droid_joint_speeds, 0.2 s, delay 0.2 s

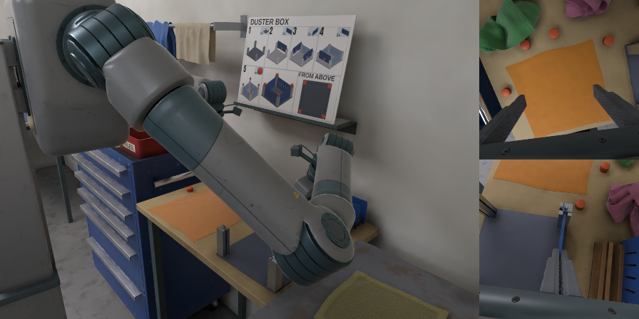R joints 30 40 -39 105 71 -88 -58, 522 -199 923, -7 41 -91, 99 17 0, 2. L joints 69 32 -91 124 -112 90 -88, 446 99 983, 0 0 -100, 0 -100 0, 128. Torso joints 878. Base. Camera -90 -815 1428, 54 77 -36, 82 -57 1

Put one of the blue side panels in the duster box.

[0.00, 0.00, 0.00, -0.01, 0.00, 0.00, -0.01, 1.00, 0.00, 0.00, 0.00, 0.00, 0.00, 0.00, 0.00, 0.00, 0.000, 0.000, 0.000, 0.00]
